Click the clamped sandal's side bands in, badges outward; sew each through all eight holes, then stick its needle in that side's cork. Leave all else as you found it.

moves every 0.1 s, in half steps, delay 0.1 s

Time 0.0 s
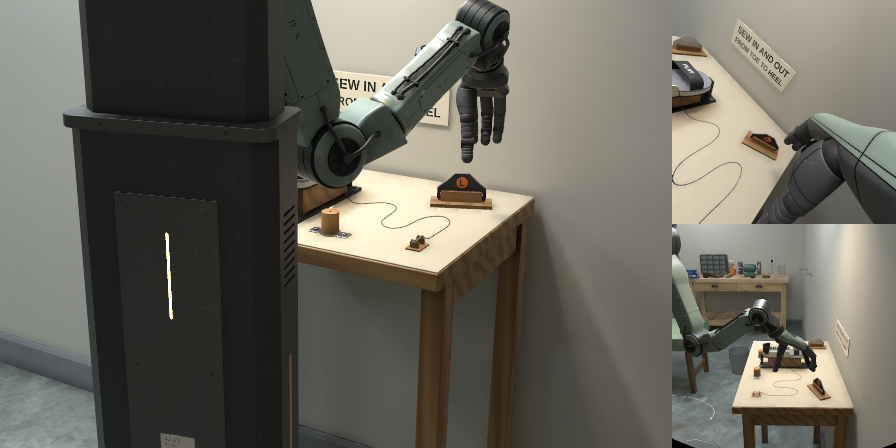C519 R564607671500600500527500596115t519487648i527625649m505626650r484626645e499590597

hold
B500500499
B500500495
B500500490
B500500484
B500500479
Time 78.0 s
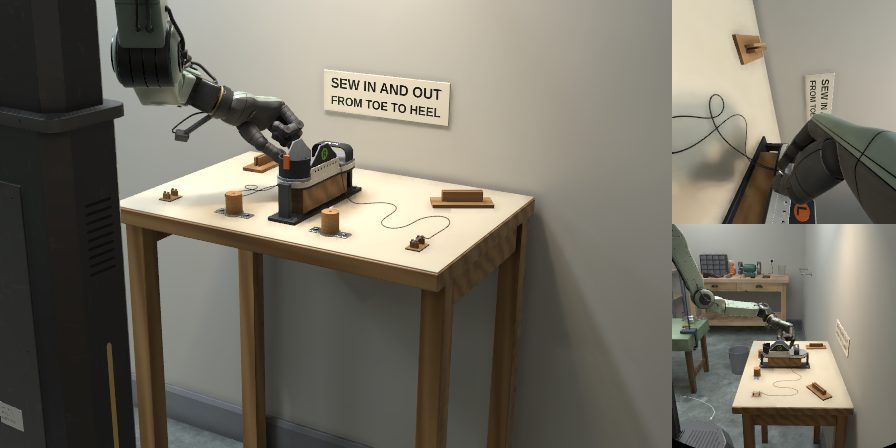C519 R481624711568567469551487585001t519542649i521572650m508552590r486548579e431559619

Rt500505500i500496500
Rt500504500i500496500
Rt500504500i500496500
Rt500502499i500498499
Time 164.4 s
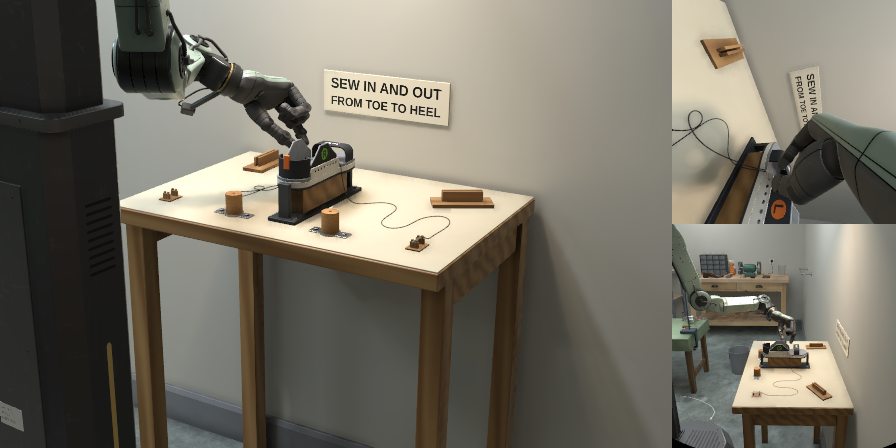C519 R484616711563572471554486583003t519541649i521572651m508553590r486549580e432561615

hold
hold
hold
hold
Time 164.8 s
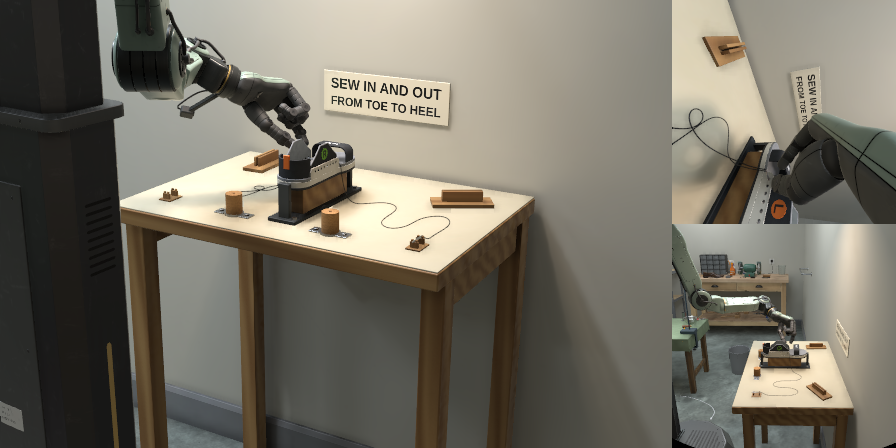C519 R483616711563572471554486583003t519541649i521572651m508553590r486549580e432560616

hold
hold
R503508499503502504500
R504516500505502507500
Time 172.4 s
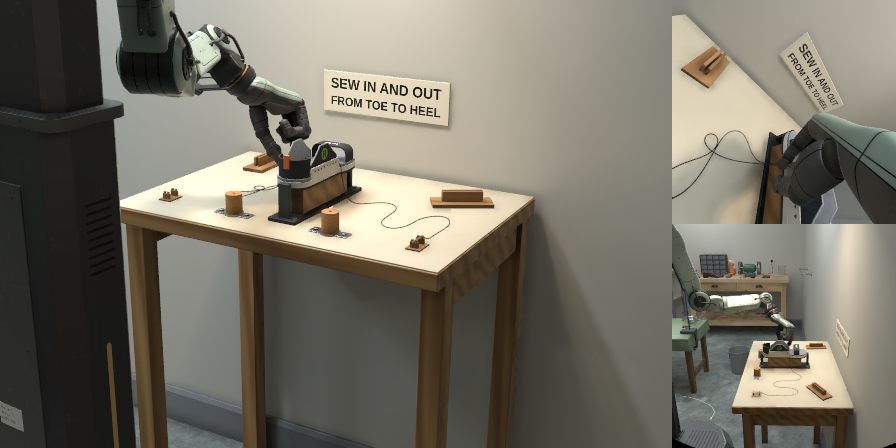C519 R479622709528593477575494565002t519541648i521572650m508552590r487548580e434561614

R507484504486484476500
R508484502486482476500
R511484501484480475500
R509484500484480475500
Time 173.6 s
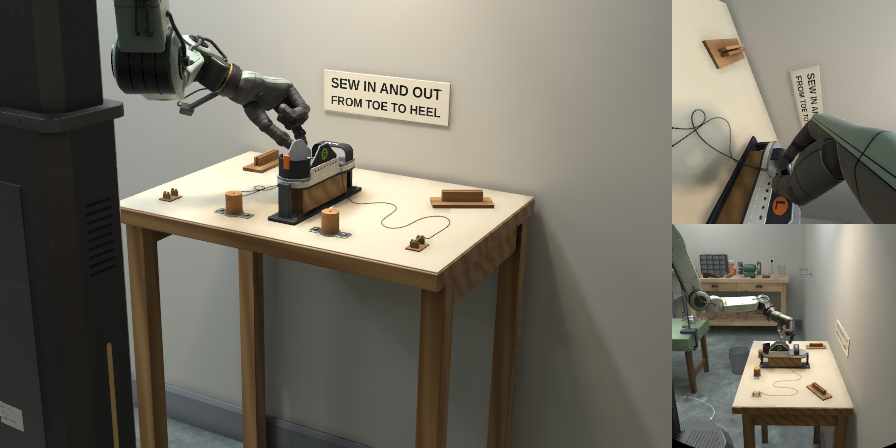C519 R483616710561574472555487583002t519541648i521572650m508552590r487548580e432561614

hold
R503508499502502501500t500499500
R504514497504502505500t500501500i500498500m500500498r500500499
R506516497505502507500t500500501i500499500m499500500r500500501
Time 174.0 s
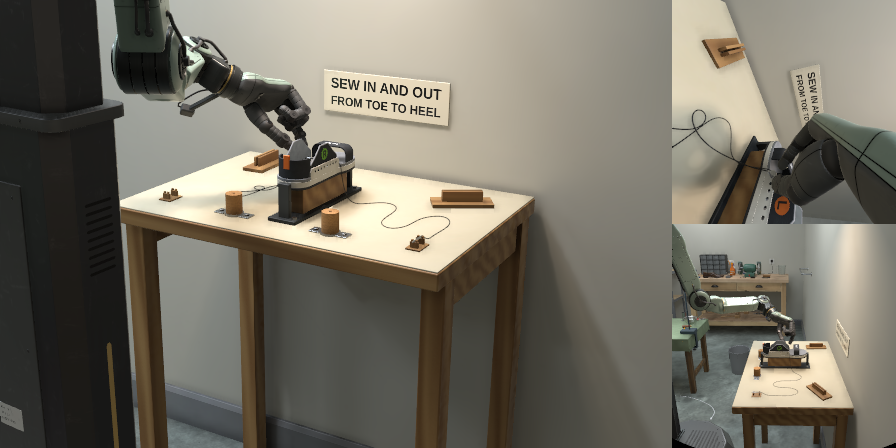C519 R483617710560575472556486582002t519541648i521572650m508552590r487548580e432561614

R506516497505504507500t500501500i500498499r500501500
R505518498504504505500t500502500i500498500m500500499r500500499
R504516500504502505500t500501500i500500501m501500500r501500500
R503510499t500501500i500501500r500500501
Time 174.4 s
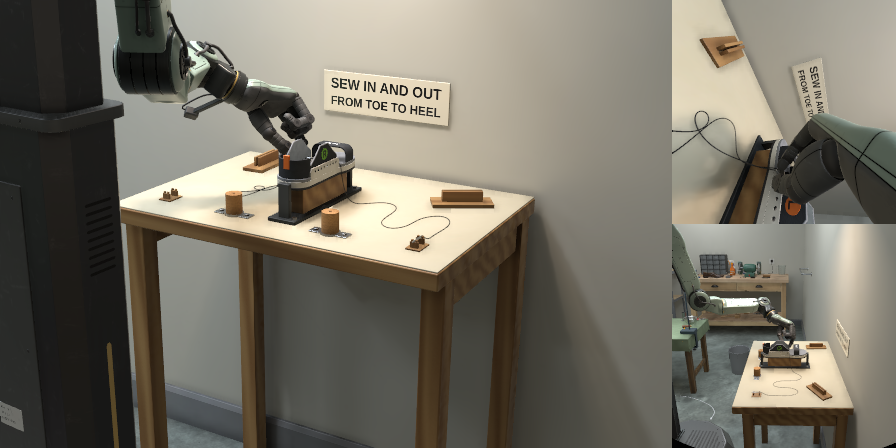C519 R484621710556579473558486580000t519542649i521570650m508552589r487549579e433561614

Rm500500501r500500501
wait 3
Rt500502500m500500499r500500499
Rm500500498r500500498
Rt500499500m500501500r499500500
Rt500499500m500500501r500500501
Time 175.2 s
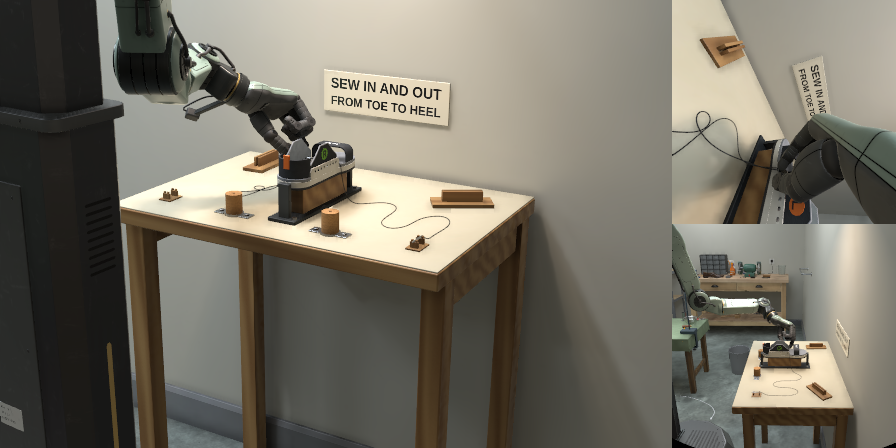C519 R485622710555579474558486580000t520543649i522570650m508552589r487549579e433561614

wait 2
Rt500503500i500498500
Rt500505500i500497500
hold
Rt500505500i500501500
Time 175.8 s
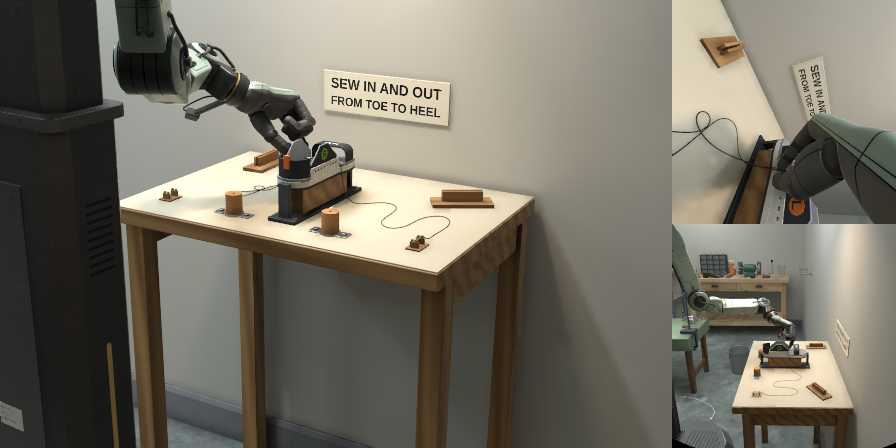C519 R485622710555579474558486580000t520545649i521570650m508552590r487549580e433561614

R500500500t500501500i500499500
Ri500498499m500500498r500500498
Rt500501499i501497499m500500497r500500497
hold
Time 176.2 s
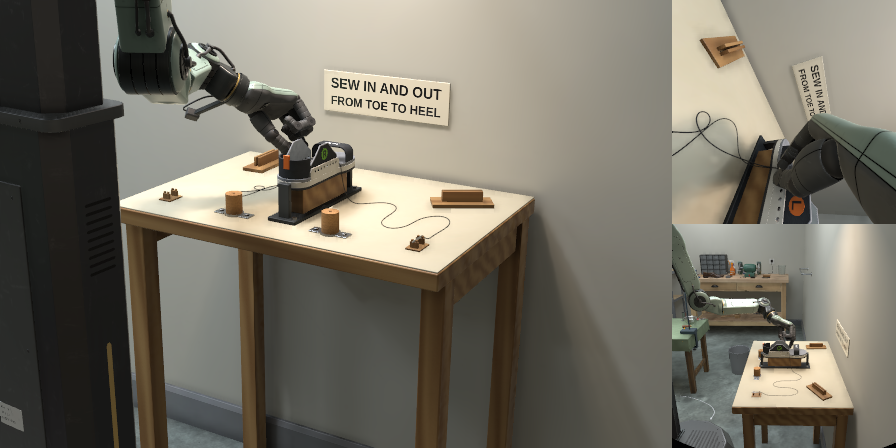C519 R484622710555579474558486580000t520548649i521569650m508552589r487549580e433561614

Rm500500498
Ri500497500r500500499
hold
R498500499
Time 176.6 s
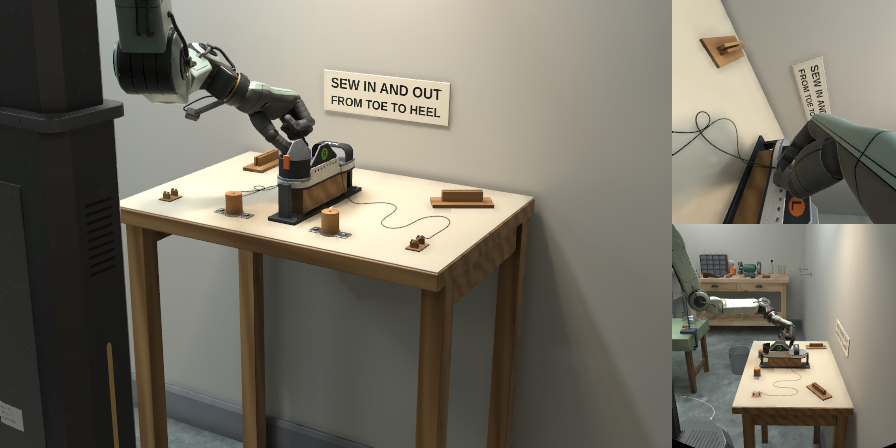C519 R485622710555579474558486580000t520548648i522569650m508553586r487549577e433561614

R496502498
R496504498
R496504498
R496502500
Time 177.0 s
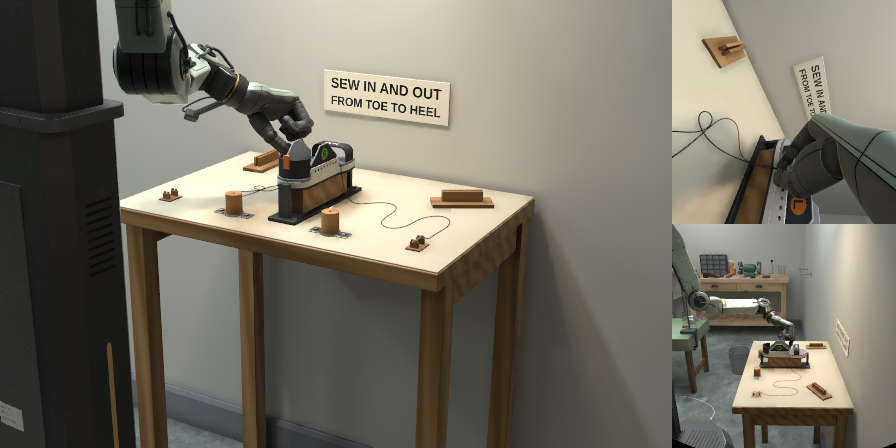C519 R484622710555579474558486580000t520548648i522568650m508553586r487549576e433561614

hold
hold
hold
hold
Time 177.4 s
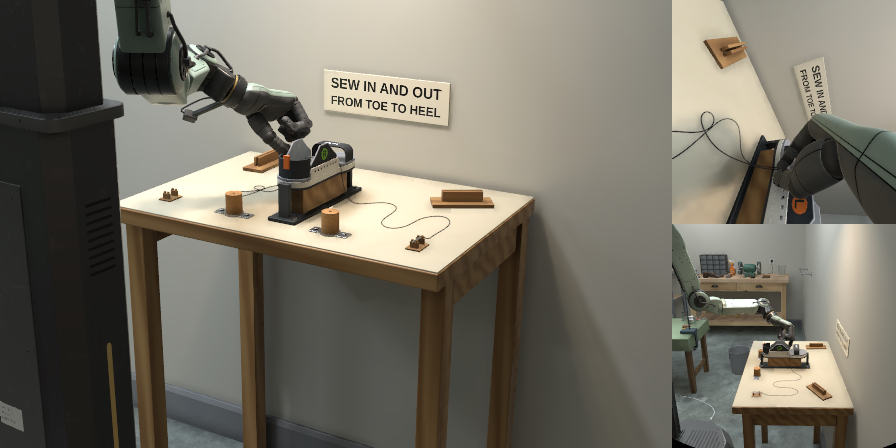C519 R483622710555579474558486580000t520548648i522568650m508553586r487549576e433561614

hold
hold
hold
R503500499
hold
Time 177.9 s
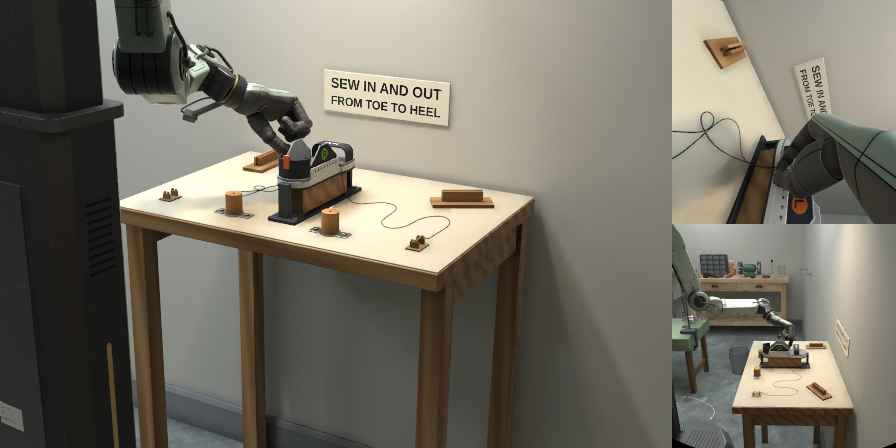C519 R483622710555579474558486580000t520548648i522568650m508553586r487549576e433561614

hold
hold
hold
Ri500499499
Rt500497500i500501499m500500501r500500501
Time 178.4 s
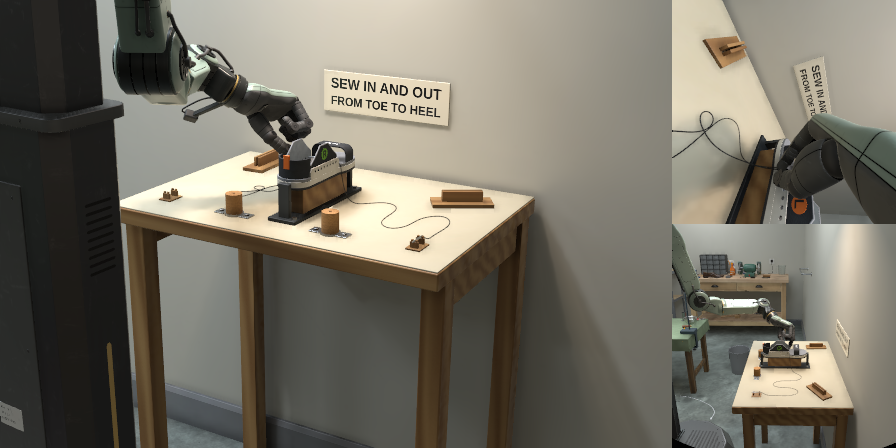C519 R484622709555579474558486580000t520548648i522568650m508553586r487549576e433561614

Rt500494500i500503500m500500502r500500503
Rt500493500i500504500m500500503
hold
Rr500500501
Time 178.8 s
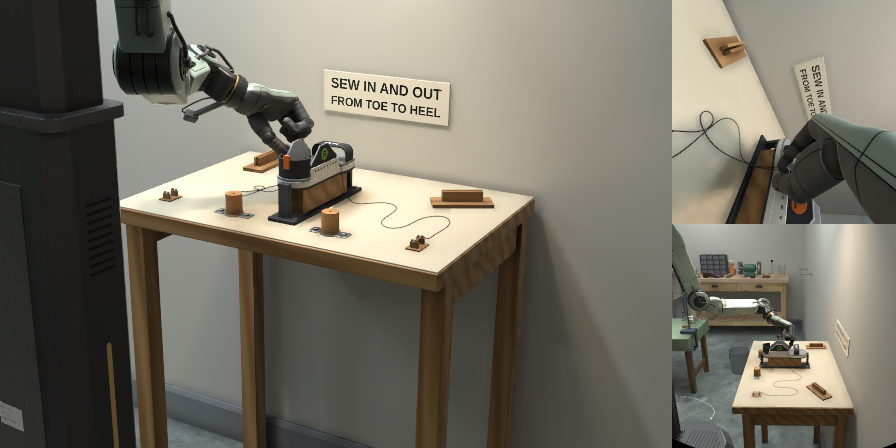C519 R484622709555579474558486580001t520542648i522571650m508553589r487549579e433561614

hold
hold
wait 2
R491492504503504506500
R483486506506508510500
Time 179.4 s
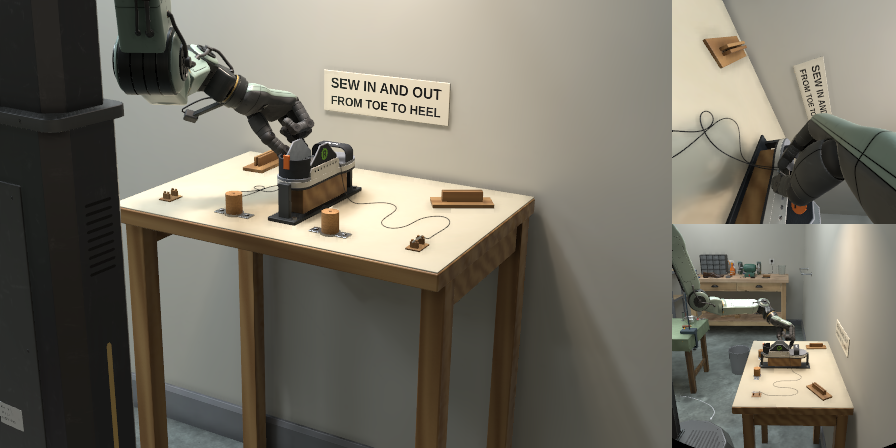C519 R484622709554580474559486580002t520541648i522572650m508553589r487548580e433561614

R482486504509514516500
R484494500511518522500
R487498499512520525500
R488502498513518523500
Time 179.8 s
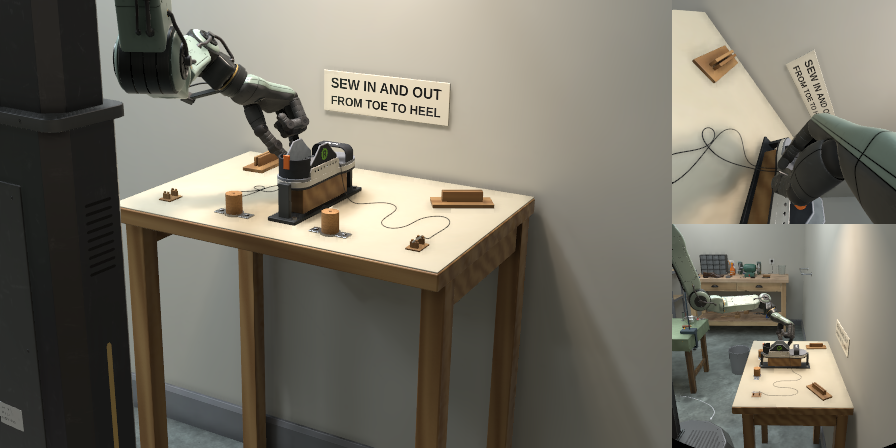C519 R479620710539588475569490572003t520540648i522572650m508553589r487548580e433561615

R496512495510514519500
R501520494506512515500
R502514496505508507500
hold
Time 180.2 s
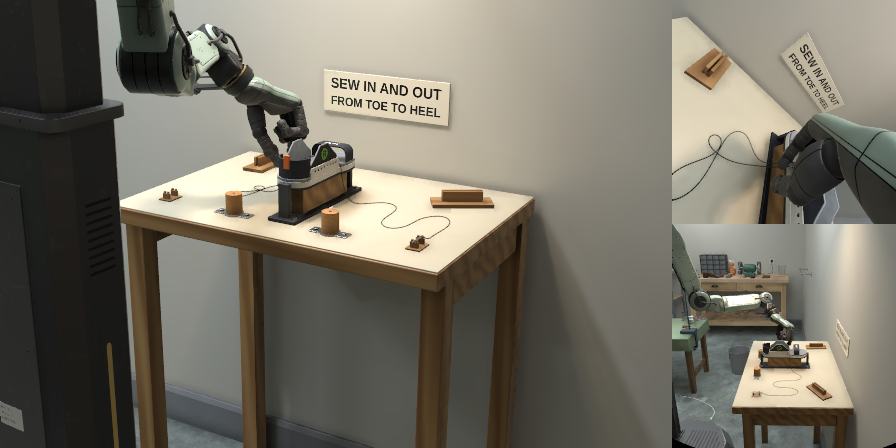C519 R477623709525594477577495563003t520540648i522572650m508553589r487548580e434561615

R501500498500500500500
hold
R500498500500498500500
R500486504505494507500
R502472508511490513500t500501500
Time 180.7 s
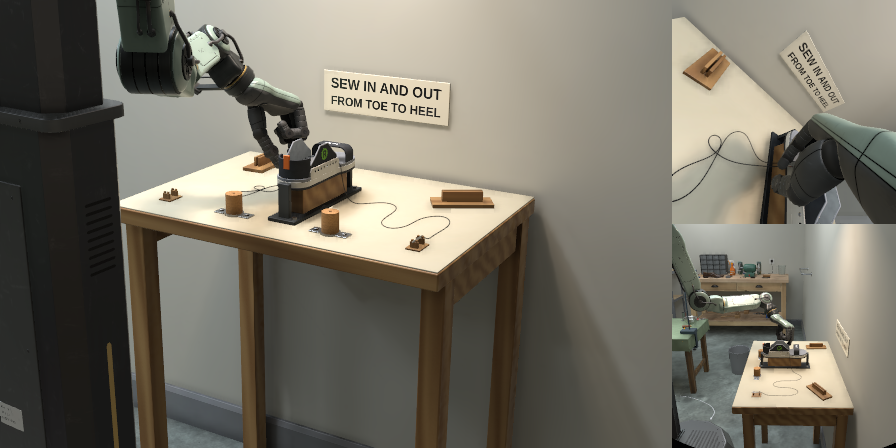C519 R477623709525594478577495563003t520540648i522572650m508553589r487548580e434561614

R510460508515488518500t500504501i500497501
R519454503518484521500
R526450498519482524500t500501500i500498500
R531452490519484524500t500503499i500497499m500500499r500500499
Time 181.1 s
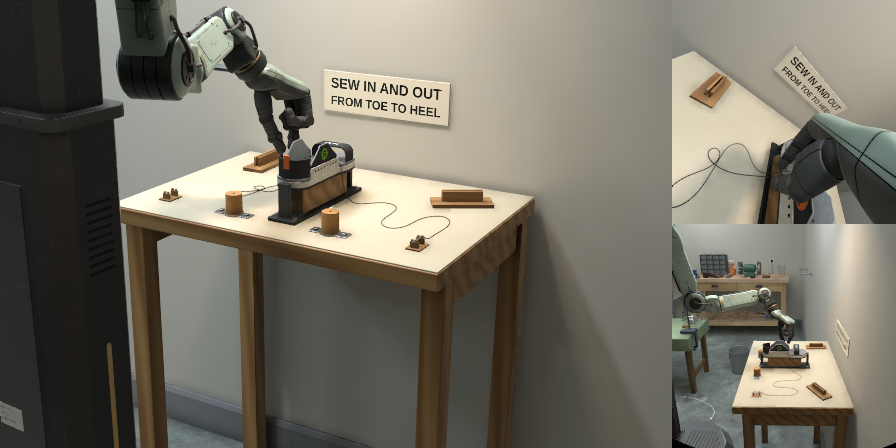C519 R479616711513599490571498570000t520543649i522570651m508553589r487548580e436562609

R539454483520484522500t500501500i500499500m500500501r499500500
R547462473520484522500r500500501
R554486468518486521500m500500501r500500501
R554516468514488517500
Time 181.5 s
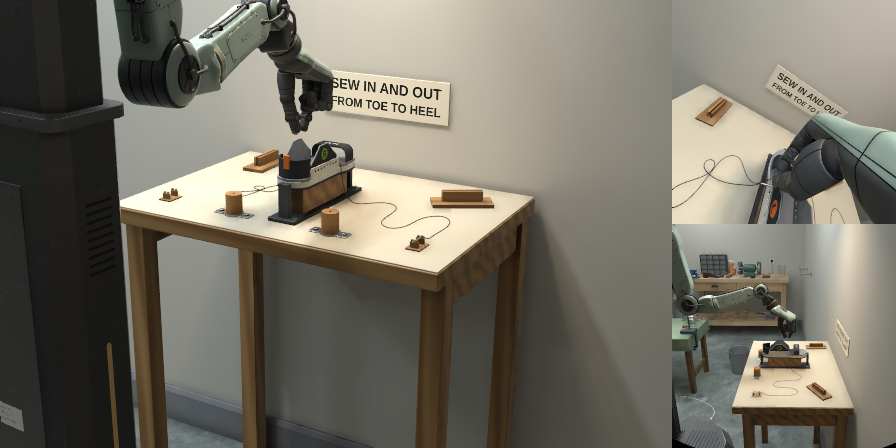C519 R485607709498600503563499578000t520545649i522568650m508553589r486548579e438563602

R531540481509492509500
R507550495
R495546502
R493536505
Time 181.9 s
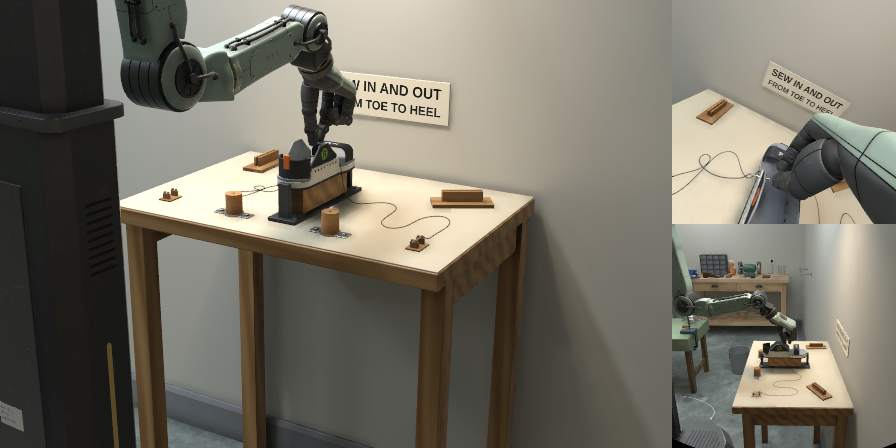C519 R494612704487598511557498582000t520545649i522568651m508553590r486548580e440563599

R494528503
R496522503
R497512501
hold
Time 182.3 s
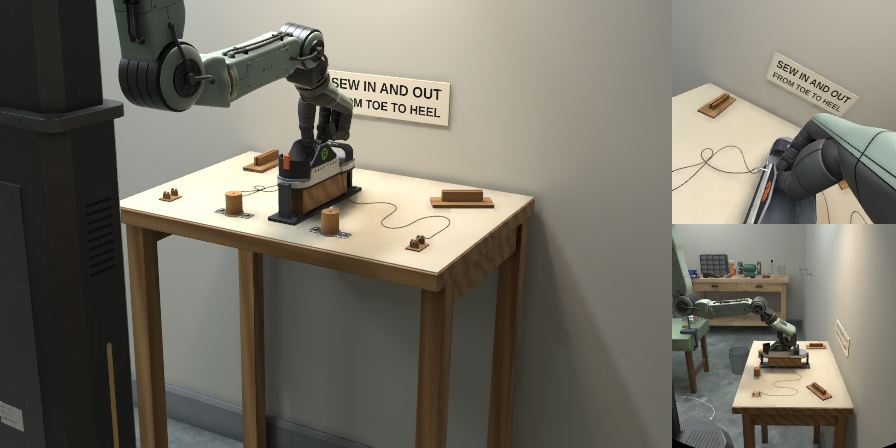C519 R493619705487599511557498582000t520545649i522568651m508553590r486548580e439563599

hold
R500500500
hold
hold
hold
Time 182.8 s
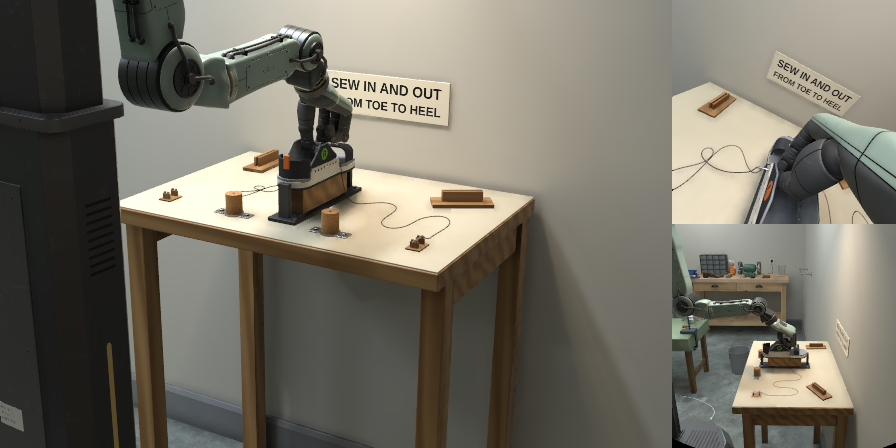C519 R492620705487599511557498582000t520545649i522568651m508553590r486548580e439563599

hold
R500502500
hold
R501502503
R501502503
R500502500
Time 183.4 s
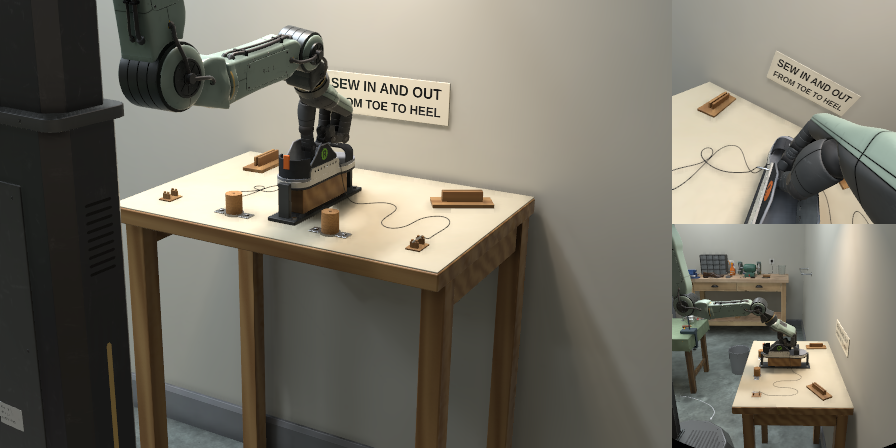C519 R492620705487599511557498582000t520545649i522568651m508553590r486548580e439563600

hold
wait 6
Rt499504500i500496500
Rt499502499i500497499m500500499r500500499
Rt500503499m500500498r500500498
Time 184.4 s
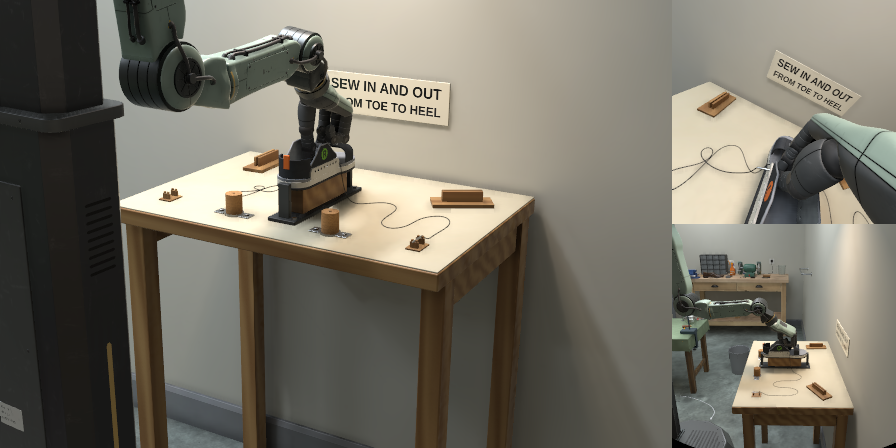C519 R492620705487599511557498582000t520545649i522567651m508553590r486548580e439563600

R500502500t500503499i500497499
Rm500500498r500500498
hold
hold
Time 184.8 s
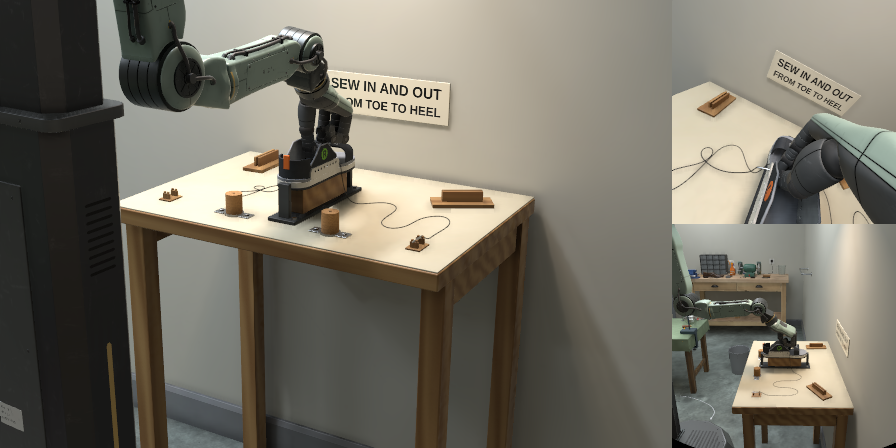C519 R492620705487599511557498582000t519547649i522565650m508553588r487548578e439563600

R501500498502502501500m500500499r500500499
R505500496504502500500
R508498493506502497500
R509498491506504497500
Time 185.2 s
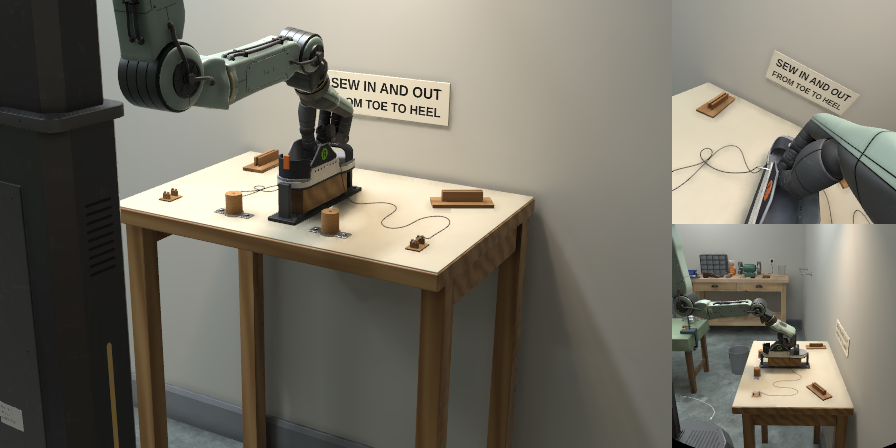C519 R493620705487598513558497582000t519547649i522565650m508553587r487549577e439563599

R506500494505504498500
hold
R500498500
hold
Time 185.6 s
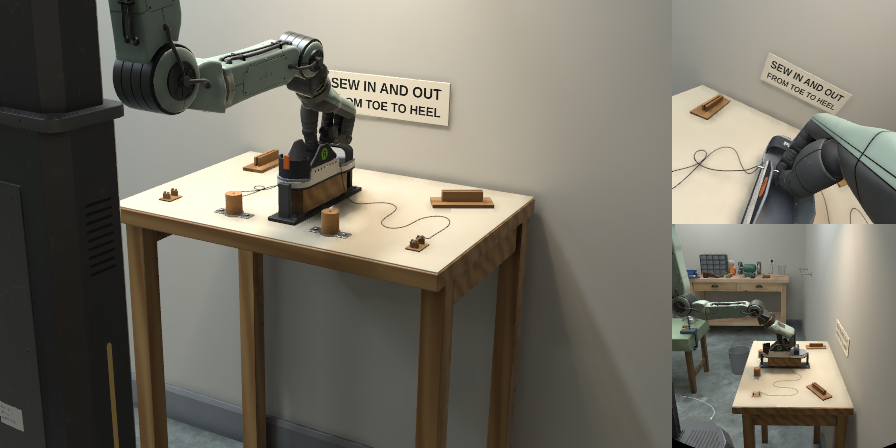C519 R494620704489598517560493580000t519547649i522565650m508553587r487549577e438564597

hold
hold
R506498497501502503500t501503499
R515498494500506504500
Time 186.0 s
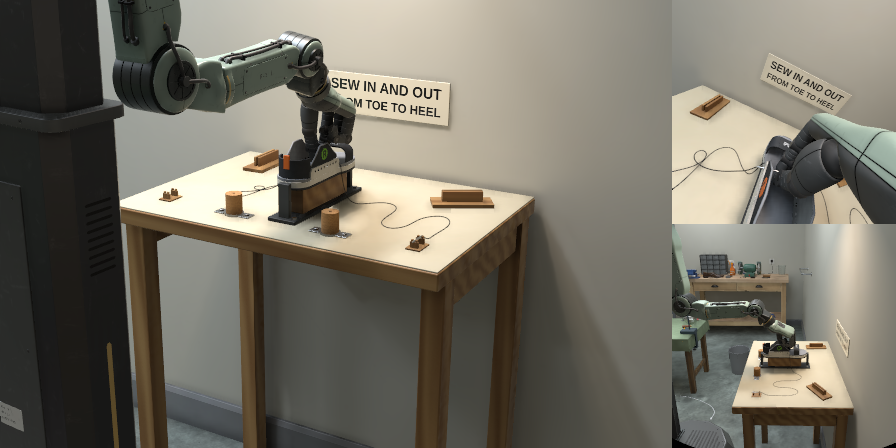C519 R494620704489598517560493580000t519547649i522565650m508553587r487549577e438564597

R516498493m500500499
R513498493496502498500
R509498496
R506496497
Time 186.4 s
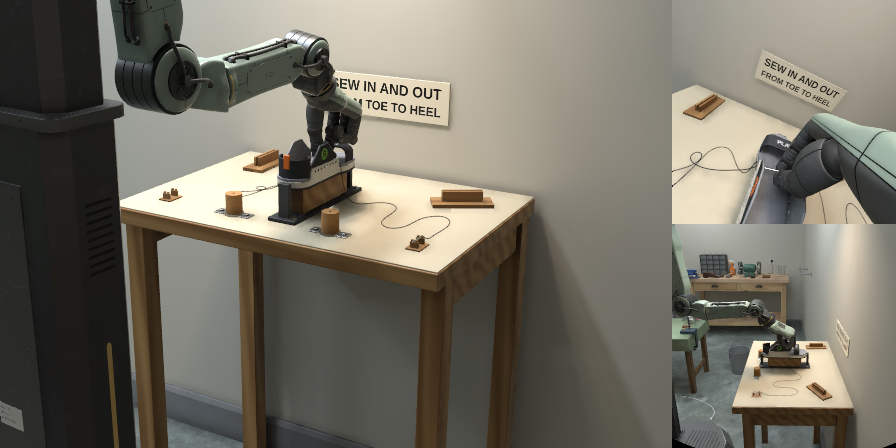C519 R497619703488598517562494578000t520547649i522565650m508553586r487549577e439564597

R504496497
R501494498
hold
hold
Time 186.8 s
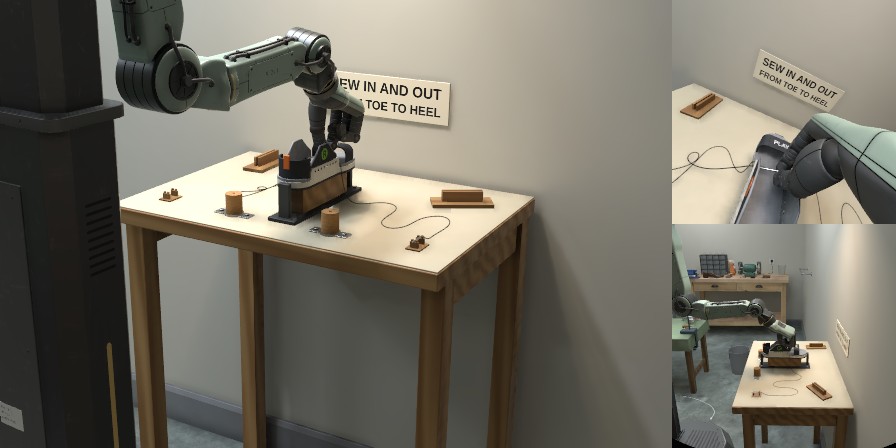C519 R498619702489598516562495578000t520547649i522565650m508553586r487549577e439564597

R500504500
R500506500
R500504500
hold
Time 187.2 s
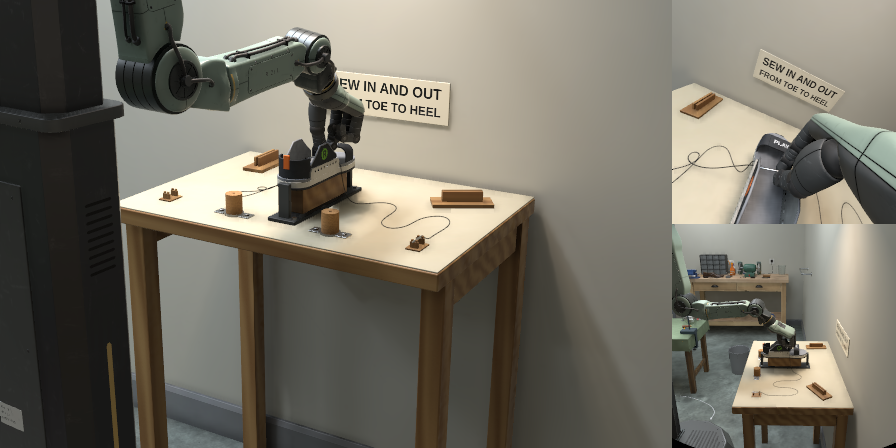C519 R498619702489598516562495578000t520547649i522565650m508553586r487549577e439564597

hold
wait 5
R501500498
R504500497
R500500496496508500500
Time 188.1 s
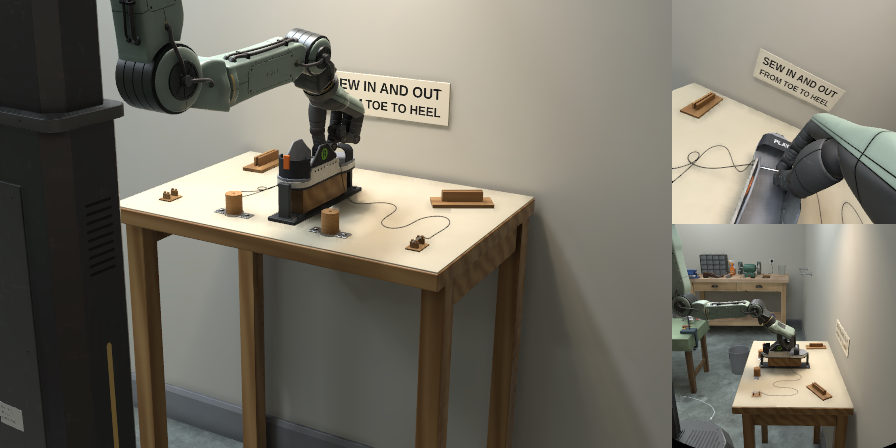C519 R498619702489598516562495578000t520547649i522565650m508553586r487549577e439564597

R498498495493516501500
R497498494496512500500
R495500493
R495500493
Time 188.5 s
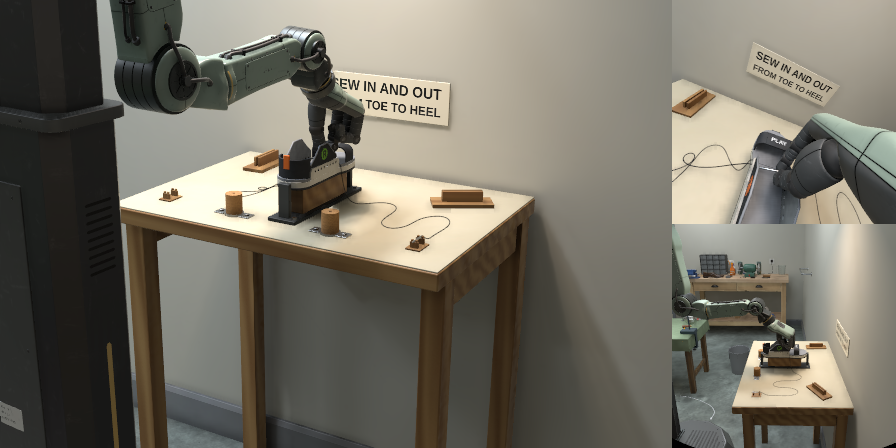C519 R498619701490599513568497574000t520547649i522565650m508553586r487549577e438564597

R497498494
R497500494497500501500
R497502494
R497500494
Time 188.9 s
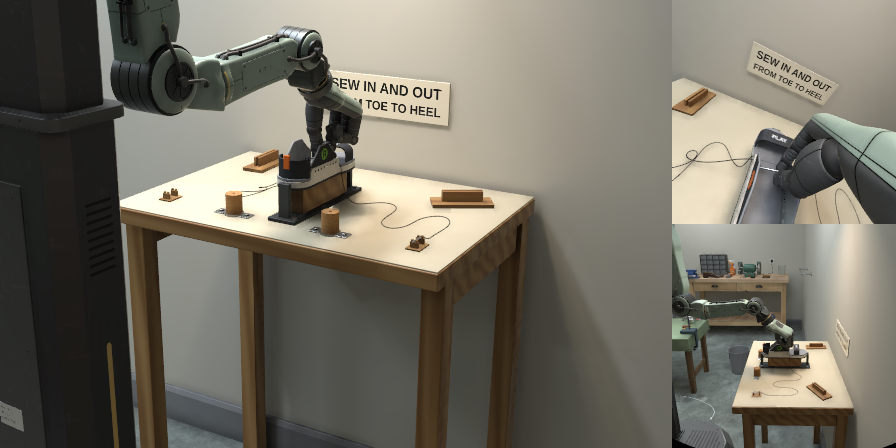C519 R497619699490599513568498573000t520547649i522565650m508553586r487549577e437564596

R497498494
hold
hold
R503500504
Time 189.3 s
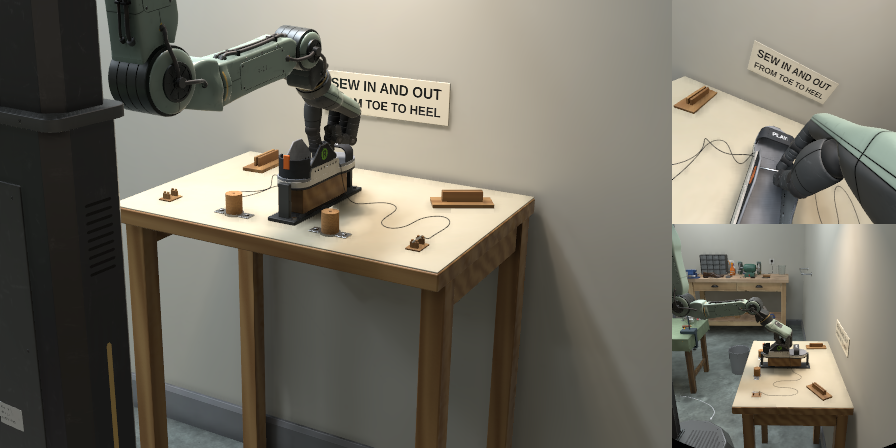C519 R497619698490599512568498573000t520547649i522565650m508553586r487549577e437564595

R503500506
hold
hold
hold
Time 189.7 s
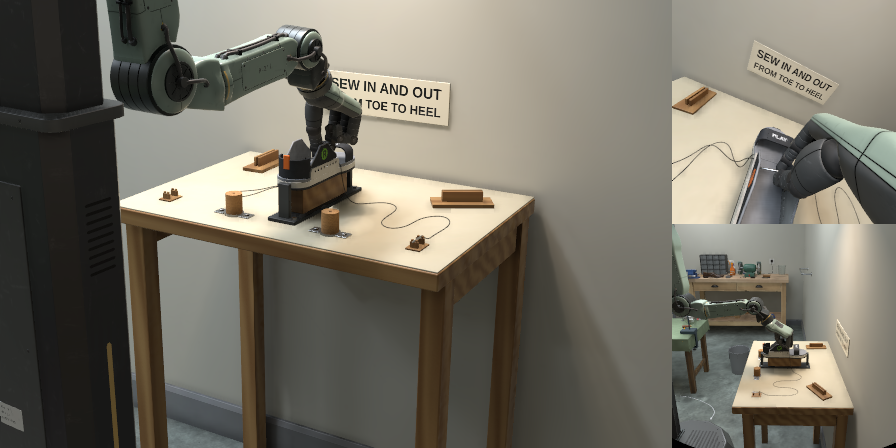C519 R497619699489599512568498573000t520547649i522565650m508553586r487549577e437564596

hold
hold
hold
hold
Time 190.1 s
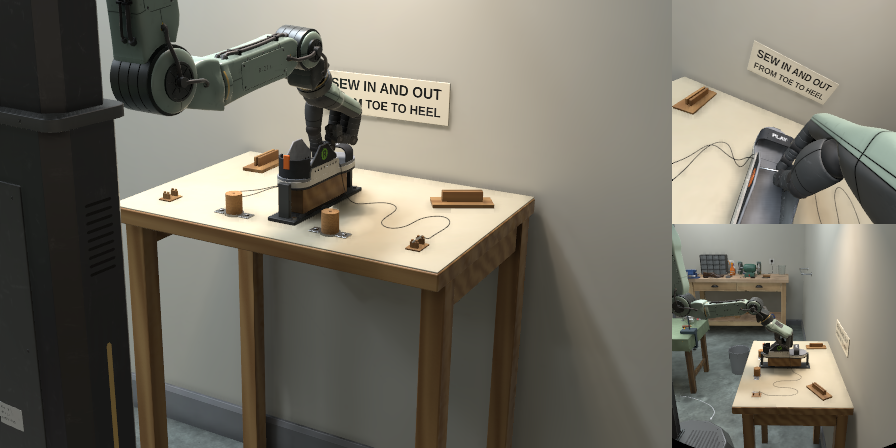C519 R497619699489599512568498573000t520547649i522565650m508553586r487549577e437564596

hold
hold
hold
hold
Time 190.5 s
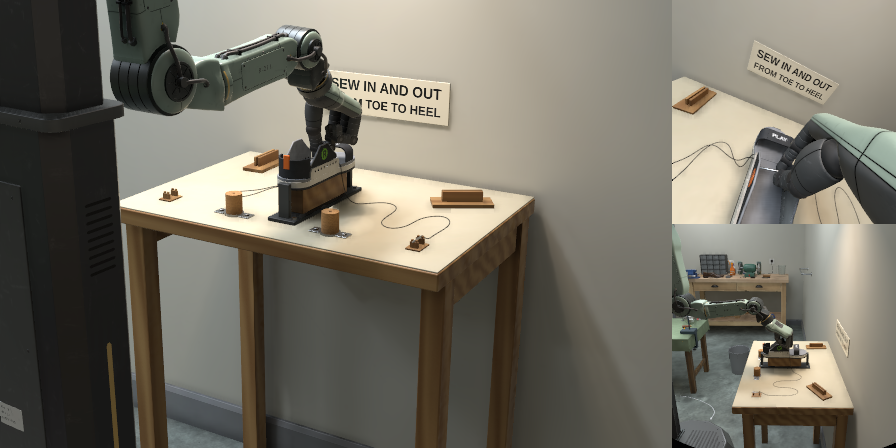C519 R497619699489599512568498573000t520547649i522565650m508553586r487549577e437564596

hold
R500498500
R497496501
hold
R497500501
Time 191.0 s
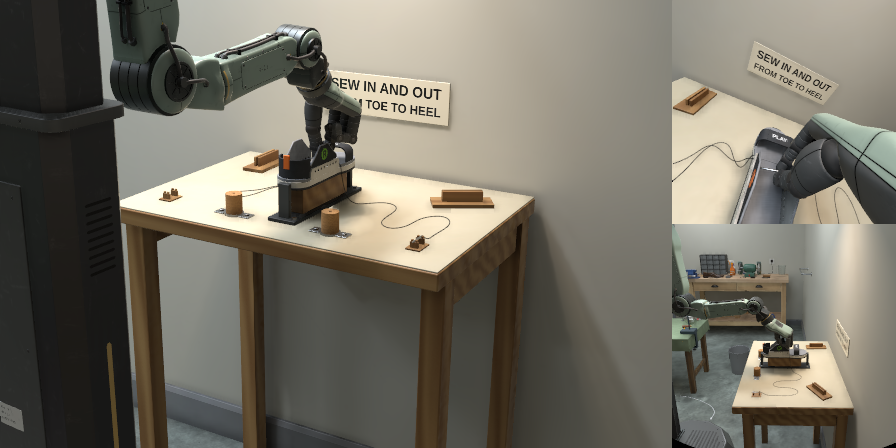C519 R497618699489599512568498573000t520547649i522565650m508553586r487549577e437564596

hold
R497500501
hold
R496500503
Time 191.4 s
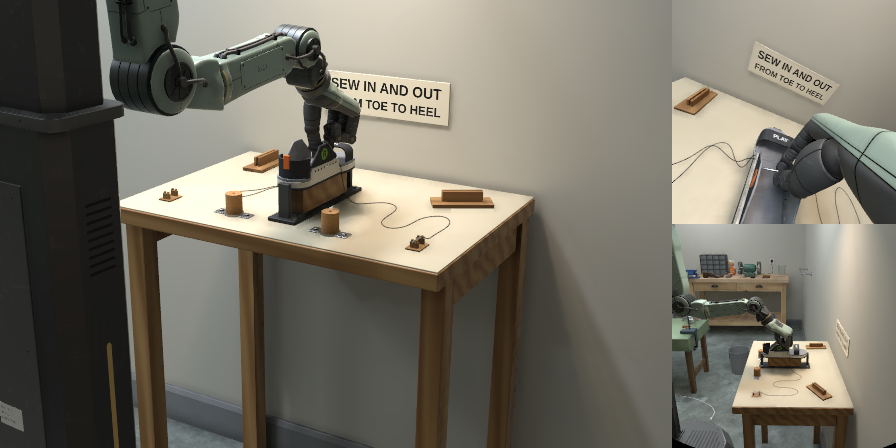C519 R496618699489599512568498573000t520547649i522565650m508553586r487549577e437564595

hold
hold
hold
R502500501502496501500
R501500503504494502500
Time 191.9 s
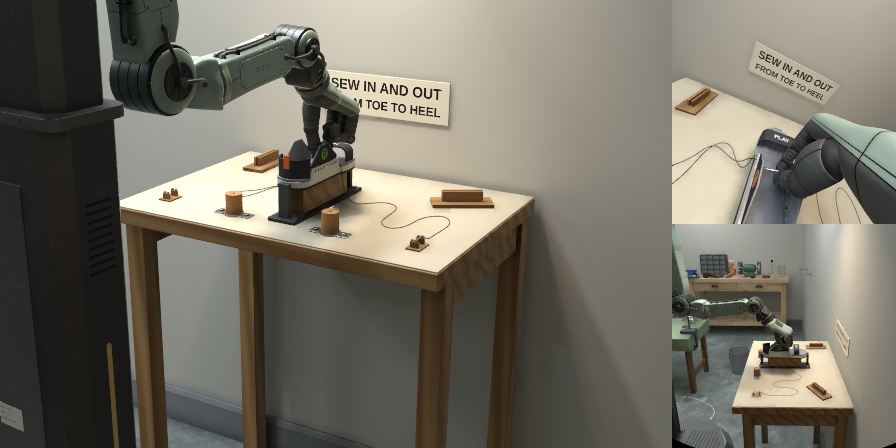C519 R496618699490599512568498573000t520547649i522565650m508553586r487549577e437564595

R499500502
R497500501
R496502503
R496502503
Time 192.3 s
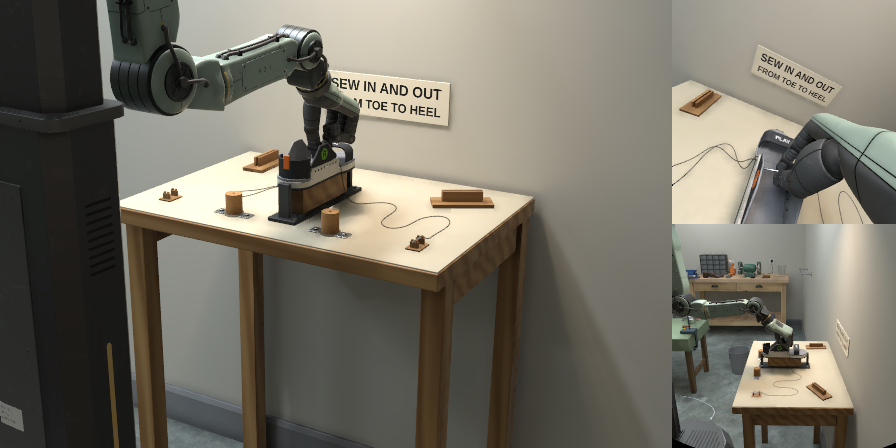C519 R496618700488598513566498575000t520547649i522565650m508553586r487549577e437564595

R497500501500498500500
R497500501
hold
hold
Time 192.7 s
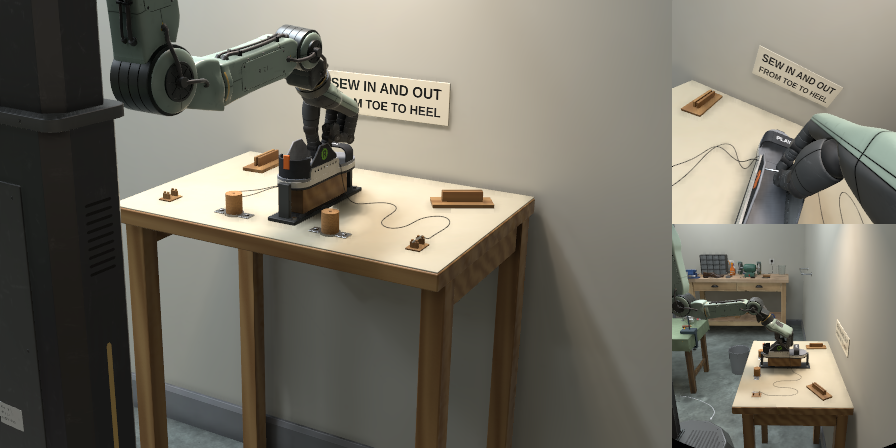C519 R495618700488598513565497576000t519547648i522566651m508553586r487549577e437564596

R500502500499498497500
R503502499497496496500
R503504499496494495500
R504504502496494495500
